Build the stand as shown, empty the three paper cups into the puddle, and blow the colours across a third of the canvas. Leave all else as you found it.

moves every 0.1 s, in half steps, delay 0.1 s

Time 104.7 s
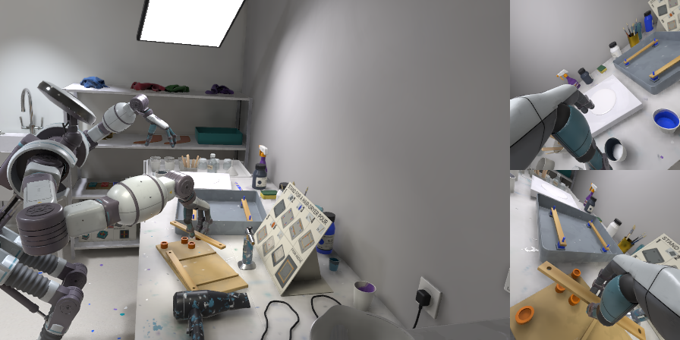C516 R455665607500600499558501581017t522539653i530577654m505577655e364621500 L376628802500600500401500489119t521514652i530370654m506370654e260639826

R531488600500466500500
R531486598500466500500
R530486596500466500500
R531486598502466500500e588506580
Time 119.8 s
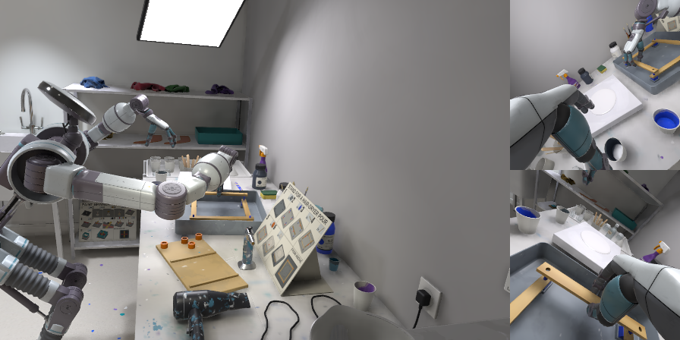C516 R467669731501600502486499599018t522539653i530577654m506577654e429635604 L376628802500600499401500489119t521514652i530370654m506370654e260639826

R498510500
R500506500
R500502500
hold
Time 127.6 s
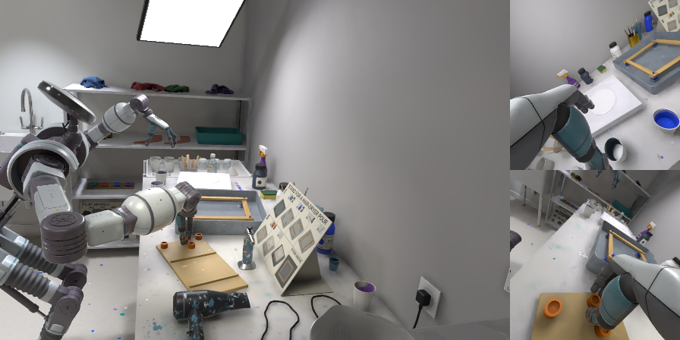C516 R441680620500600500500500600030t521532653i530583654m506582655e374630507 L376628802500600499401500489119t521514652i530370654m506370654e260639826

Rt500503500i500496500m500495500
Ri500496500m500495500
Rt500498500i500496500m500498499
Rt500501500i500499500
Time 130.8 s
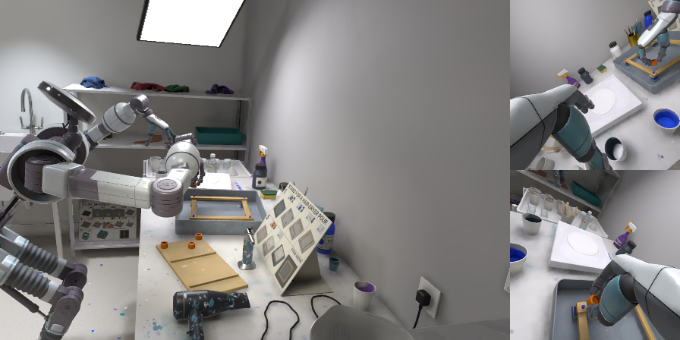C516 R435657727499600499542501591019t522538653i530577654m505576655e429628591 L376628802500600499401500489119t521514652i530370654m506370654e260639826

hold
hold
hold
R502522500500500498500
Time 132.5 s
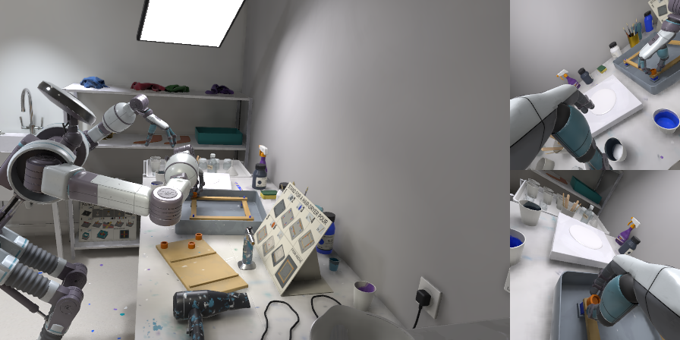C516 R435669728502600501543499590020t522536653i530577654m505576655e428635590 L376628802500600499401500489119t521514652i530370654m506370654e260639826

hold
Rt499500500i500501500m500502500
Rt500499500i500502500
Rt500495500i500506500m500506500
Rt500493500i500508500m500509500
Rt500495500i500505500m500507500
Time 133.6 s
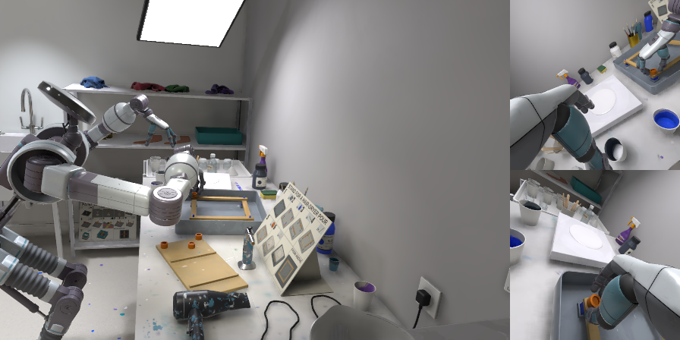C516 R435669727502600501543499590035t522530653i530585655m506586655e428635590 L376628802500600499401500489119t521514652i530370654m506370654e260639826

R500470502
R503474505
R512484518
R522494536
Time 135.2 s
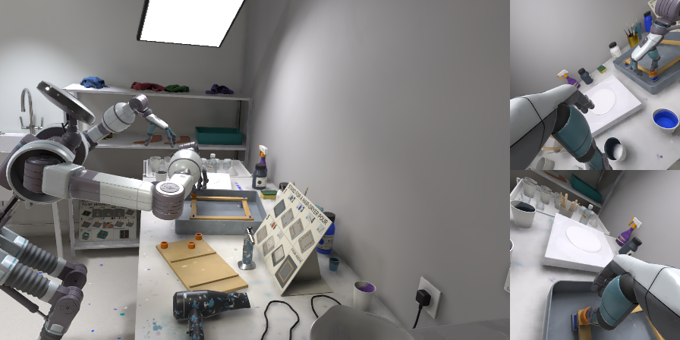C516 R439667734500600499543501590034t521531653i530585655m506586655e429633598 L376628802500600499401500489119t521514652i530370654m506370654e260639826

R500474500
R500482498
hold
hold
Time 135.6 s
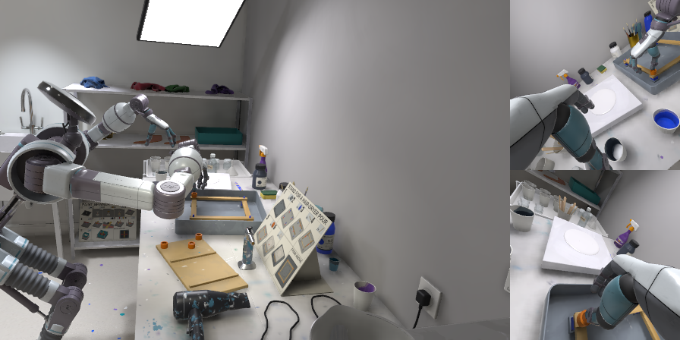C516 R439663734501600500543499590034t521530653i530585655m506586655e429631598 L376628802500600499401500489119t521514652i530370654m506370654e260639826

hold
hold
R498474498
R498454490e502472498
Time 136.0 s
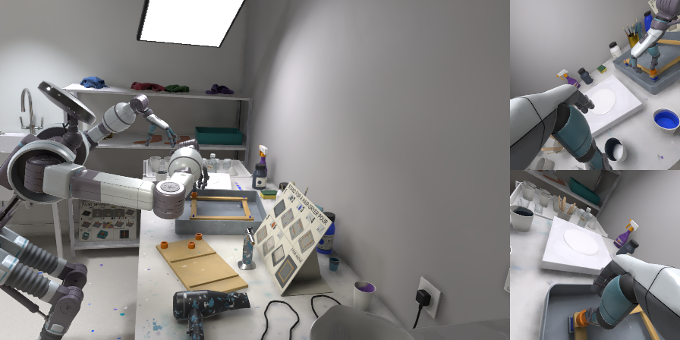C516 R439664734501600500543499590034t521531653i530585655m506586655e429632598 L376628802500600499401500489119t521514652i530370654m506370654e260639826

R495460456e498474460
R489484417e489490420
R488500392500502500500e483504397
R489504388e476506395
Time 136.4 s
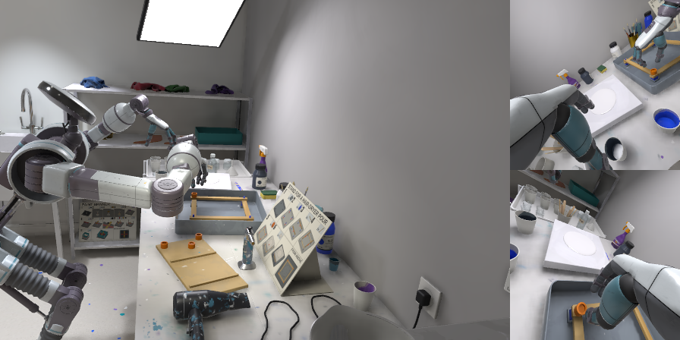C516 R438657722502600501543499590034t522531653i530585655m506586655e427628583 L376628802500600499401500489119t521514652i530370654m506370654e260639826

R487506390498502502500e472506394
R486504393498502502500e466502395
R485506391498502502500e459502392
R485506389498502502500e452500396
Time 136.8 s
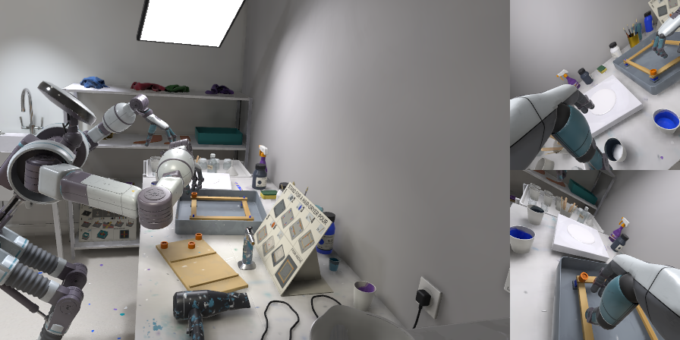C516 R435658699502600501545499589034t522531653i530585655m506586655e420629560 L376628802500600499401500489119t521514652i530370654m506370654e261639826

R487506388498502500500e446500397
R487504390498502500500e439496396
R485508391498502502500e434496397
R488506392498502502500e428492401
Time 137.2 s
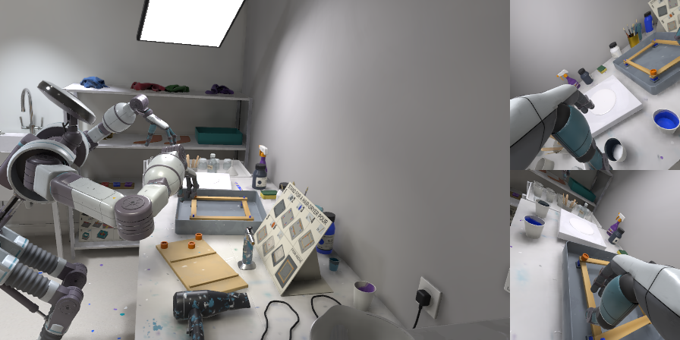C516 R432659678502600500546499589034t522531653i530585655m506586655e411629543 L376628802500600499401500489119t521514652i530370654m506370654e261639826

R487506390498502502500e421490404
R487504390e413486406
R485504391498502500500
R485504391498504500500
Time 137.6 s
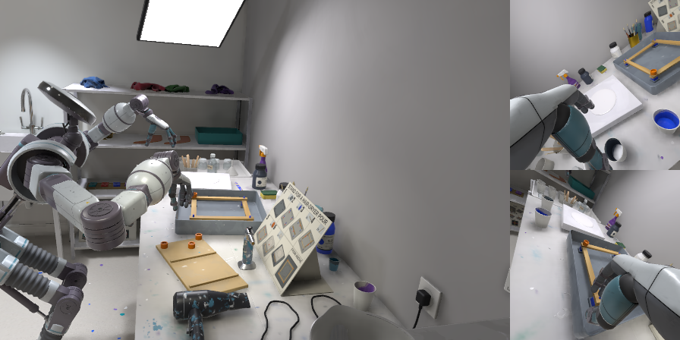C516 R428660652501600500547499588034t522531653i530585655m506586655e388626516 L376628802500600499401500489119t521514652i530370654m506370654e261639826

R488506392
R488506392
R488506392498502502500
R488508392
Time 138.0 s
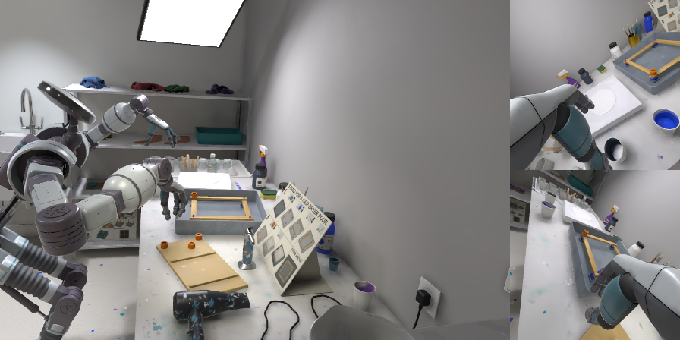C516 R425661628502600500549499587034t522531653i530585655m506586655e364621501 L376628802500600499401500489119t521514652i530370654m506370654e261639826

R488526402500502502500
R489546417
R493556448498502500500
R500554480
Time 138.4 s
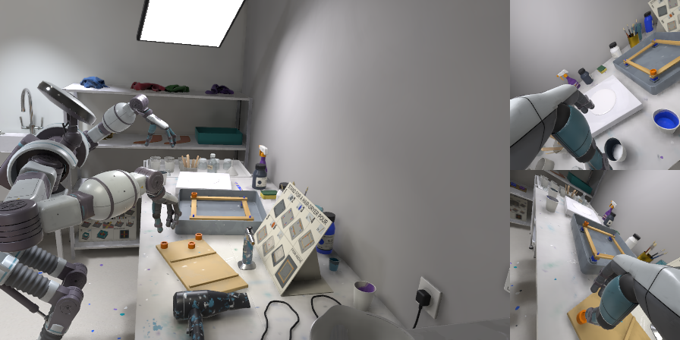C516 R423668608501600500550499587034t522531653i530585655m506586655e345616493 L376628802500600499401500489119t521514652i530370654m506370654e261639826

R502536498
hold
R500502500500500500500
R498500500
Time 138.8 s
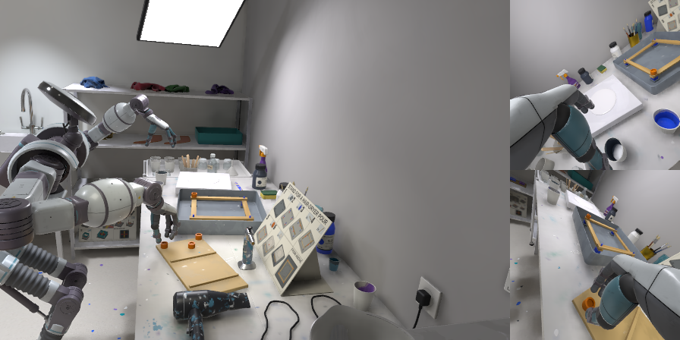C516 R423674607501600499550500586034t522531653i530585655m506586655e345616493 L376628802500600499401500489119t521514652i530370654m506370654e260639826

R500502500
R500510502
R498520502500500502500
R498528500
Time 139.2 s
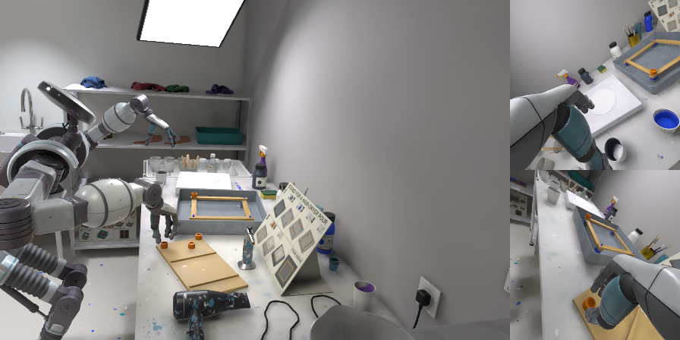C516 R423675607501600499550500586034t522531653i530585655m506586655e345616493 L376628802500600499401500489119t521514652i530370654m506370654e260639826

R500528500
R500518500
hold
R500500500
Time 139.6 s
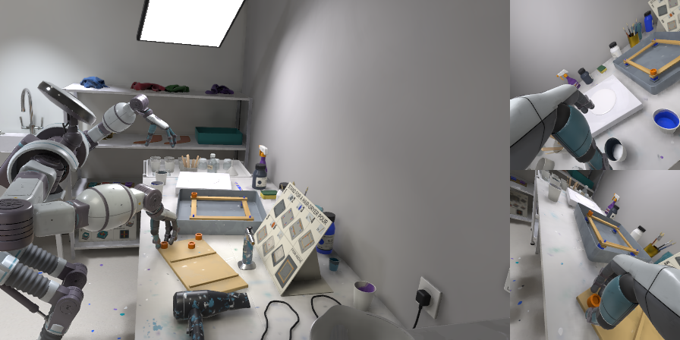C516 R422680607500600500550500586034t522531653i530585655m506586655e345616493 L376628802500600499401500489119t521514652i530370654m506370654e260639826

hold
Rt500502500i500498500m500497499
Rt500505500i500495500m500494499
hold
Rt500505500i500495500m500495500
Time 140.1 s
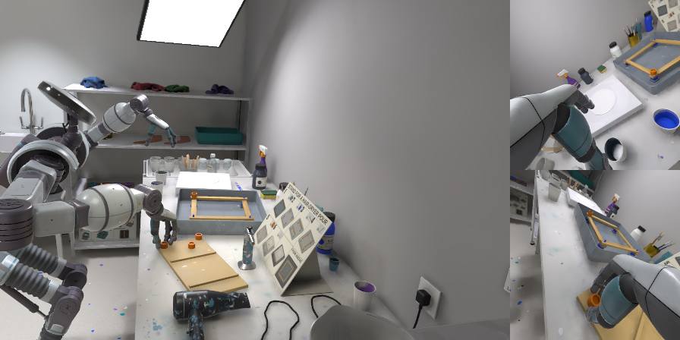C516 R422680607500600500550500586026t522534653i530581655m506581654e345616493 L376628802500600499401500489119t521514652i530370654m506370654e260639826

Rt500504500i500495500m500496500
Rt500504500i500495500m500496500
Rt499500500i500499500m499500500
Rt500506499i500497499m500499500
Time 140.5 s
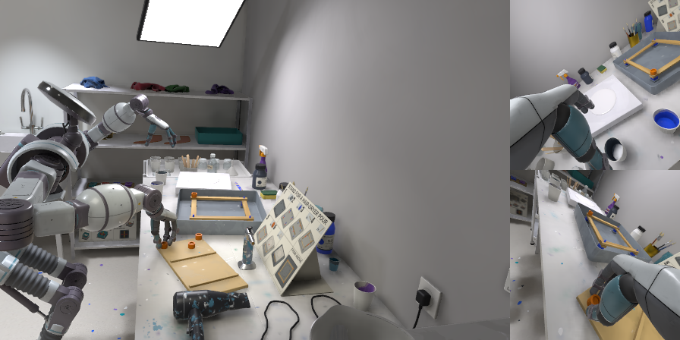C516 R422680607500600500550500586021t522536654i530578655m506578654e345616493 L376628802500600499401500489119t521514652i530370654m506370654e260639826

Rt501511497i500494498m500498499
Rt501515496i499492497m500496498
R500498500
R500478500t501514496i499490497m500494498
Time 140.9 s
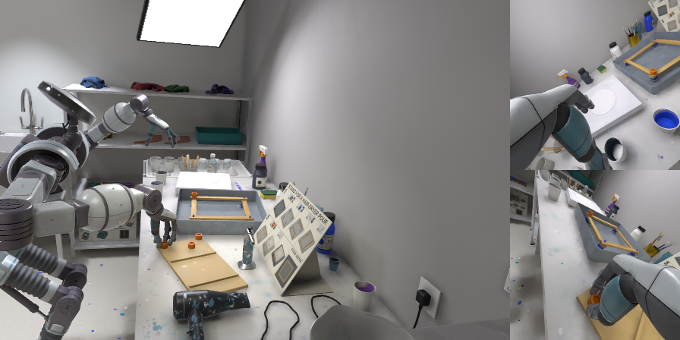C516 R422680607500600500550500586019t522538653i530577654m505578654e345616493 L376628802500600499401500489119t521514652i530370654m506370654e260639826

R501456506
R510446529
R520450555
R530462575
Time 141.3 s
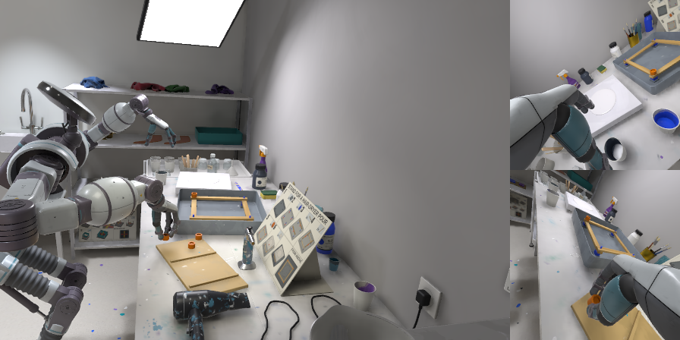C516 R424671612500600500550500586018t522538653i529577654m505578654e347617494 L376628802500600500401500489119t521514652i530370654m506370654e260639826

R532470585e601528542
R533474589e605520554
R531474590
R531478588
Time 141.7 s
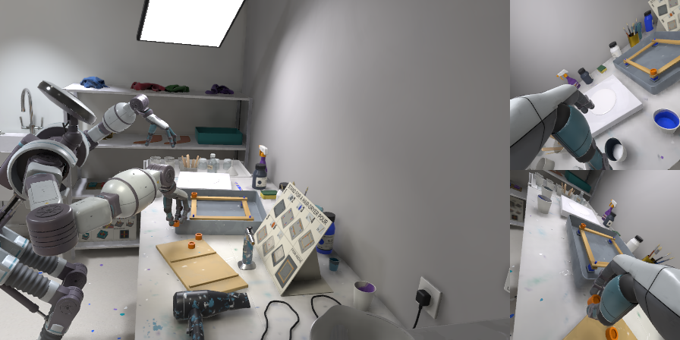C516 R431664632499600499550501586018t522538653i529577654m505578654e374624506 L376628802500600500401500489119t521514652i530370654m506370654e260639826

R533476587
R533476589e588510569
R531474590e585504576
R531474588e577502576
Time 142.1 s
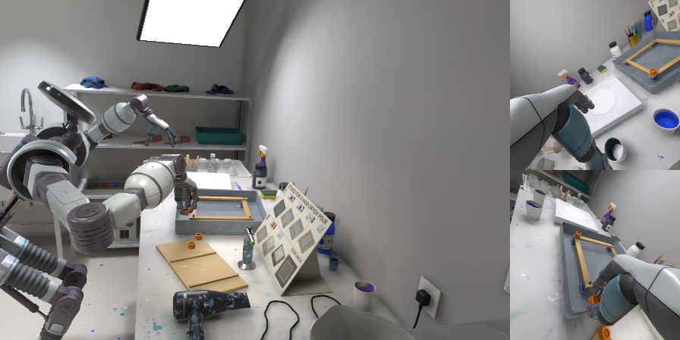C516 R438659649499600499550501586018t522538653i529577654m505578654e389626518 L376628802500600500401500489119t521514652i530370654m506370654e260639826

R530480584e569502574
R521504559
R510526531
R504522507
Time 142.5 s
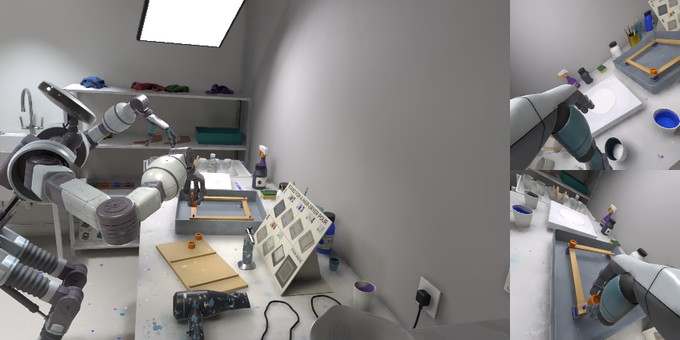C516 R443659664499600499550501586018t522538653i529577654m505578654e404628533 L376628802500600499401500489119t521514652i530370654m506370654e260639826

R500508498
hold
hold
R498522500502500500500
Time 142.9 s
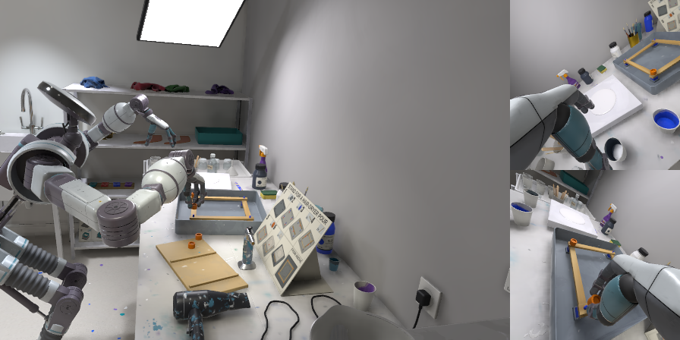C516 R443660664500600500550500586018t522538653i529577654m505578654e404629533 L376628802500600499401500489119t521514652i530370654m506370654e260639826

R496540499
R497538496t500513497i500491498m501494498
R500520498
R498514500
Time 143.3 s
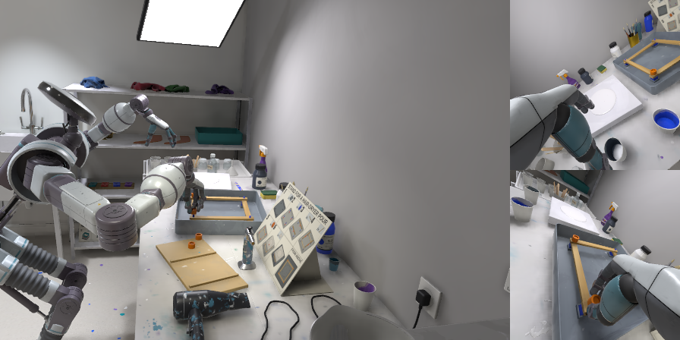C516 R443666664500600500550500586019t521538653i530576655m506578654e402632532 L376628802500600499401500489119t521514652i530370654m506370654e260639826

R498514502
R500514500
R502516500
R502516500
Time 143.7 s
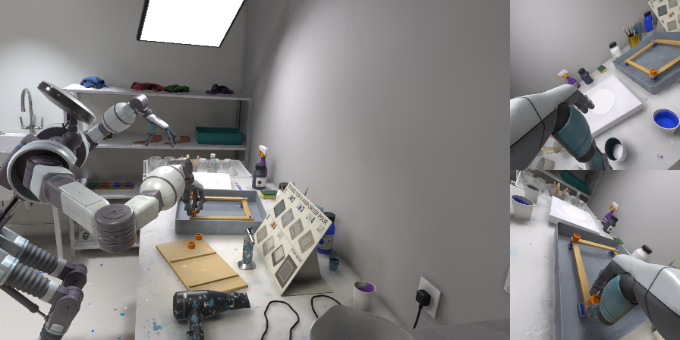C516 R442668664501600501550499586018t521537653i530575655m506577654e402632532 L376628802500600499401500489119t521514652i530370654m506370654e260639826

hold
hold
R502494500
R502474500e505482505
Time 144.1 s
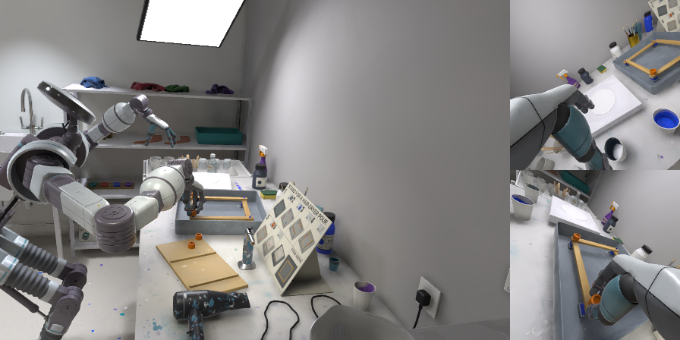C516 R442667664500600501550499586019t521537654i530575655m506577654e402632532 L376628802500600499401500489119t521514652i530370654m506370654e260639826

R502460502
R500456500
R498472500
R500488500
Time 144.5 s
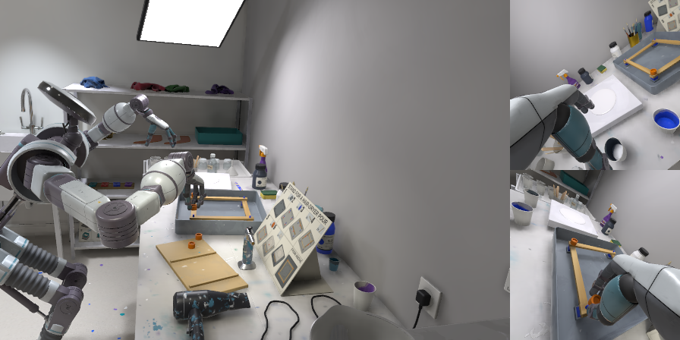C516 R443660664500600500550499586018t521537654i530575655m506578655e403629532 L376628802500600499401500489119t521514652i530370654m506370654e260639826

hold
Rt501515496i500493498
R500504500500500502500
R502522502504500511500
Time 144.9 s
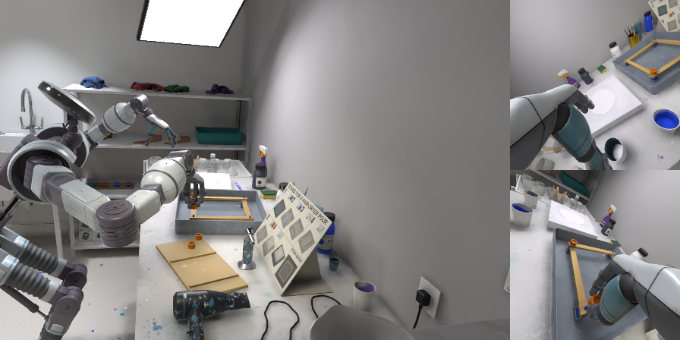C516 R443660664500600501550500586018t521538653i530575655m506578655e403629533 L376628802500600499401500489119t521514652i530370654m506370654e260639826

R506540501508500519500
R508536498505500513500
R504522499
R498514502
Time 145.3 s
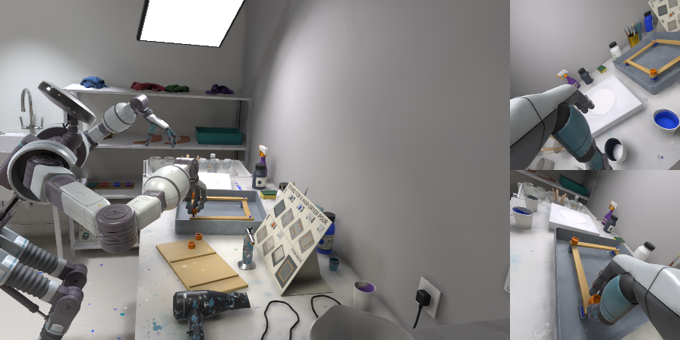C516 R443666664491599504550501587018t521538653i530575655m506578655e403632532 L376628802500600499401500489119t521514652i530370654m506370654e260639826

R498514500
R500514500
R502512500
R500508500
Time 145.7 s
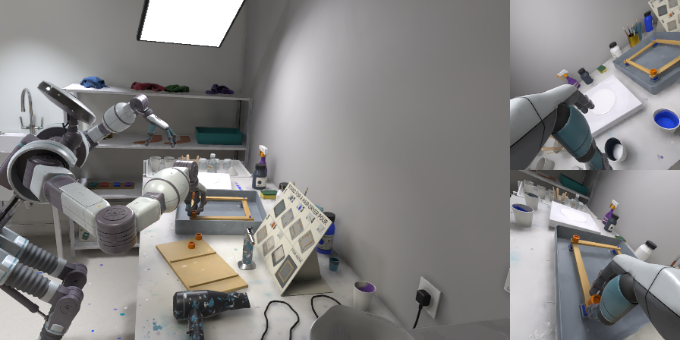C516 R443669664491600504550501586018t521538653i530575655m506578655e402634532 L376628802500600499401500489119t521514652i530370654m506370654e260639826

hold
hold
Rt502514496
Rt502511497i499495498m500495498
Rt500504499i500498499m500498499
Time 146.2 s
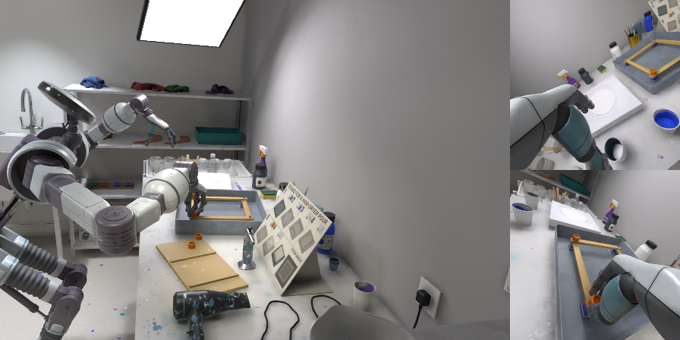C516 R443670664491600504550501586018t521538653i530575655m506578655e402634532 L376628802500600499401500489119t521514652i530370654m506370654e260639826

Rt499500500i500501500m500501500
Rt499499500
Rt500499500m500501500
Rt500499500i500501500m500501500
